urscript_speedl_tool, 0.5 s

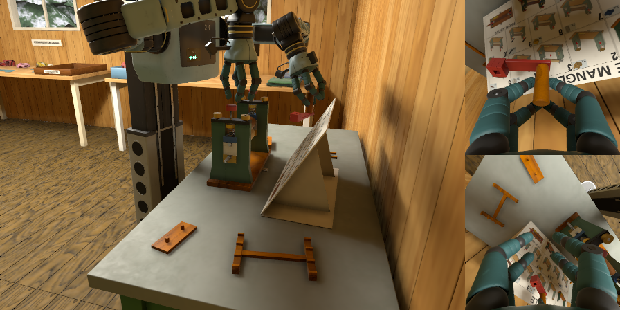R 19 150 823, 0 100 0, -50 0 86, 28, tips 19 -22 131, 19 23 131, -19 22 131, -19 -22 131. L 238 182 932, 37 87 -33, 66 0 75, 16, tips 18 15 130, 19 -17 131, -19 -5 127, -19 6 127. Base. Camera 481, 0 36 93, 100 -1 0

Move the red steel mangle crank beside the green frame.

speedl(in_tool([0.001, 0.000, 0.000, 0.00, 0.00, 0.00]), a=5) # right
rq_move(192) # right
set_thumb([0.000, 0.000, 0.000]) # right
set_index([0.000, 0.000, 0.000]) # right
set_middle([0.000, 0.000, 0.000]) # right
set_ring([0.000, 0.000, 0.000]) # right
speedl(in_tool([0.000, 0.000, 0.000, 0.00, 0.00, 0.00]), a=5) # left
rq_move(255) # left
set_thumb([0.000, 0.000, 0.000]) # left
set_index([0.000, 0.000, 0.000]) # left
set_middle([0.000, 0.000, 0.000]) # left
set_ring([0.000, 0.000, 0.000]) # left
set_base([-0.049, -0.108, 0.082])
